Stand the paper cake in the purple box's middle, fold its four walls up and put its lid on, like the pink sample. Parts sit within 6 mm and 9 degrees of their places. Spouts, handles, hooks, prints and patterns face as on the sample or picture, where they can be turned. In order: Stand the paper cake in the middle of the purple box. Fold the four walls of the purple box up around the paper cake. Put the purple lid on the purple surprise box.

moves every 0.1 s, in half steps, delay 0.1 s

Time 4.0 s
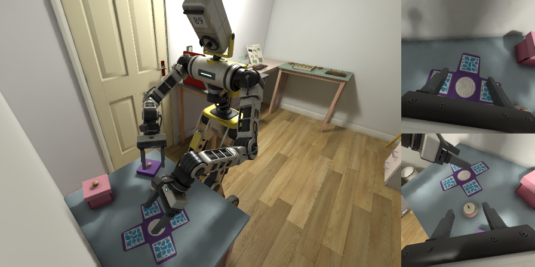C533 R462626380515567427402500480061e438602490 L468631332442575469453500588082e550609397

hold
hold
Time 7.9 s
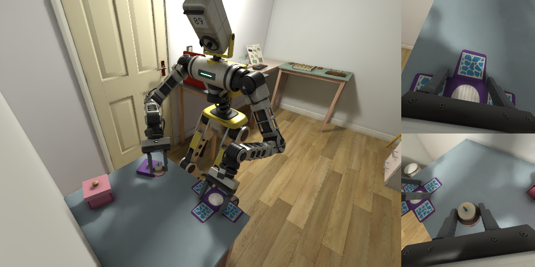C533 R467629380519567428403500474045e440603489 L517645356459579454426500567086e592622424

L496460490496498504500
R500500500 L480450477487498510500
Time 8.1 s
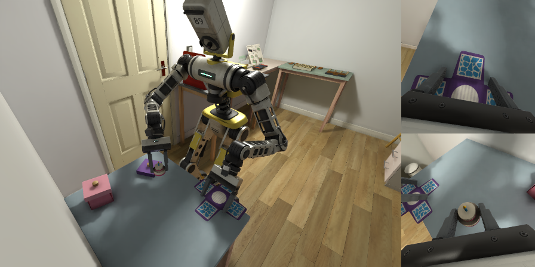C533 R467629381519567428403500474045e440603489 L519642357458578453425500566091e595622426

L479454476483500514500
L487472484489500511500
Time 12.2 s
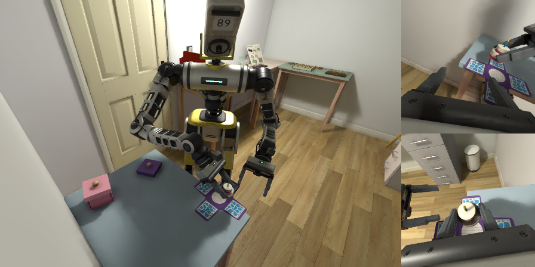C533 R532631360562567459445500416045e441607424 L554638370453530417412494548091e607626482

R473516518500498500500 L427520520476524510500
R477516514 L429524520476522510500
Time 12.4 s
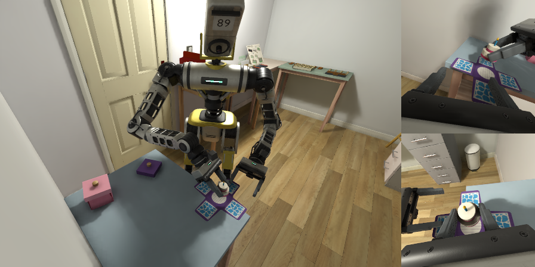C533 R529632363562567459446500416045e437607427 L546640372444521420417496556091e610626480

R480514511 L439530519477520511500
R486512509 L465536513482512510500
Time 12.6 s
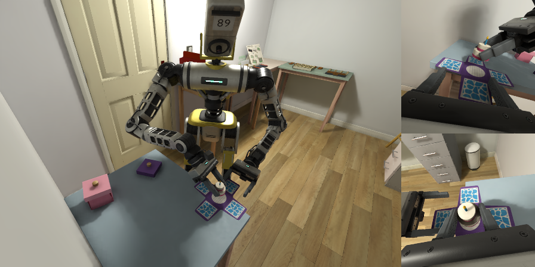C533 R527634364562567460446500416045e435608429 L538643374437512423422498563091e616624473

R492510506 L490540504486504509500
L499526501
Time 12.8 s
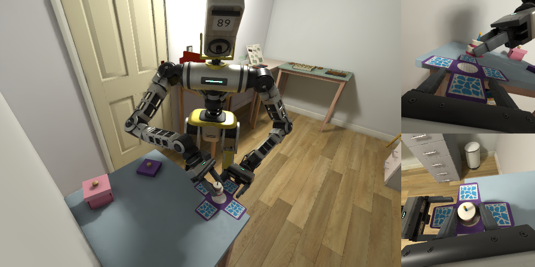C533 R525635365562567460446500416045e433608430 L534647376433504426425500567091e619622465

R499502501
hold
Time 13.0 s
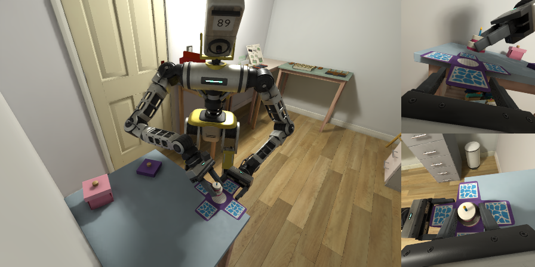C533 R525636366563567460446500416045e433608431 L534650376433500426426500567091e619622462

hold
R510510501 L500500500500502500497
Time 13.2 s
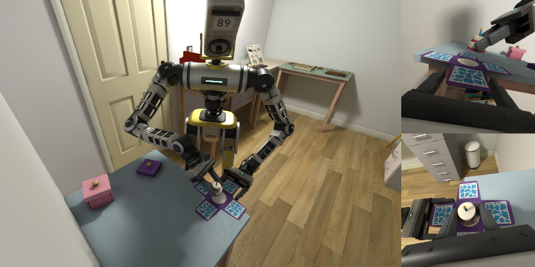C533 R524636366563567460446500416045e433608431 L534650376433500426426500567091e619622462

R518522501
R518530499 L500500500500500500497
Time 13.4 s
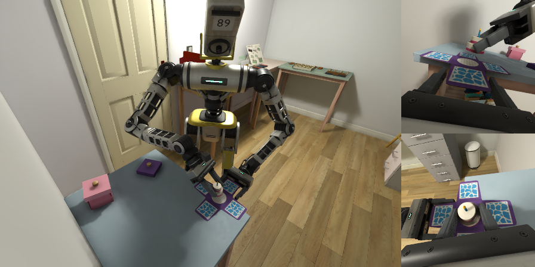C533 R526637366562567460446500416045e433609431 L534650376432500426426500568088e619622462

R510530496
R503524497 L500500500501500501497
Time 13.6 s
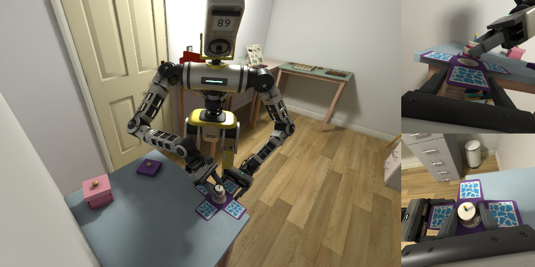C533 R527641365562567460446500416045e435610431 L534650376433500426426500567085e619622462

R501518499 L500500500
L500500500500500500497
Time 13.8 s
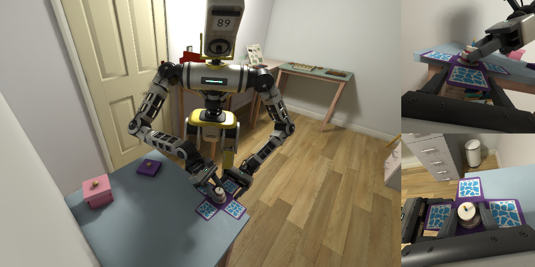C533 R528643365562567460446500416045e436611431 L534650376433500426426500567082e619622462

hold
R500500500 L500500500500500500497
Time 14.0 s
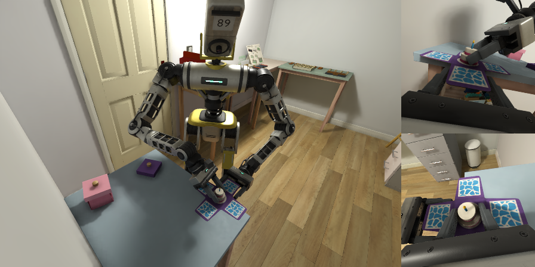C533 R528644365563567460446500416045e436611431 L534650376433500426426500567079e619622462

hold
L500500500500500500497
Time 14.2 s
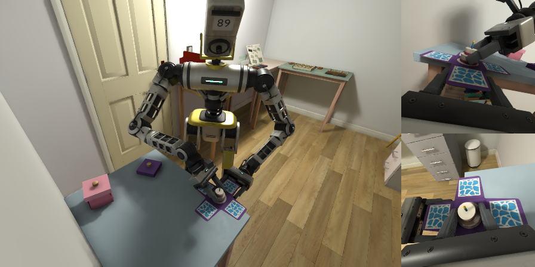C533 R528644365563567460446500416045e436611431 L534650376433500426426500567076e619622462

R500500500500500500509
L500500500500500500497
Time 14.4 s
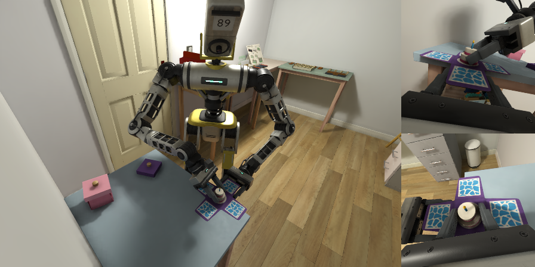C533 R528644365562567460446500416045e436611431 L534650376433500426426500567073e619622462

hold
L500500500500500500497
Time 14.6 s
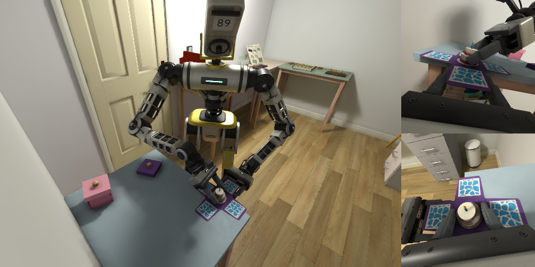C533 R528644365563567460446500416054e436611431 L534650376433500426426500567070e619622462

R500500500501498501500
R499500501506492508500 L500500500500500500497
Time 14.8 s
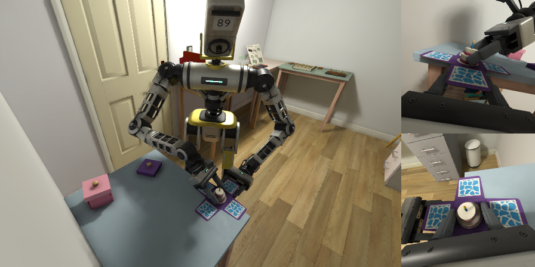C533 R528644365563567460446500416054e436611431 L534650376433500426426500567067e619622462

R499500501510484518500
R499502501511480523500 L500500500500500500497
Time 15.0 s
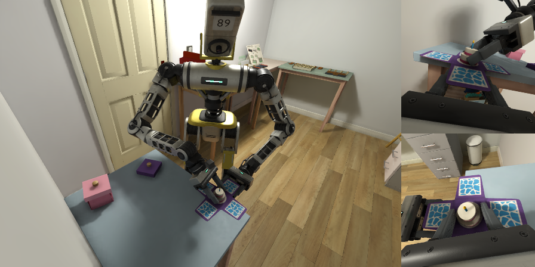C533 R528644365560573466451500413054e437608428 L533650376433500426426500567064e619622462

R497500503513478524500
R497502503511476525500 L500500500500500500497
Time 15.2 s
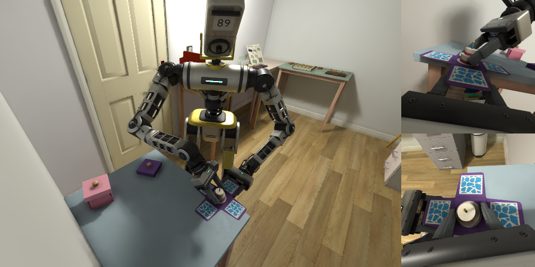C533 R527644366557577472457500410054e438607426 L534650376433500426426500567061e619622462

R499500501510476527500
R497502503509476528500 L500500500500500500497
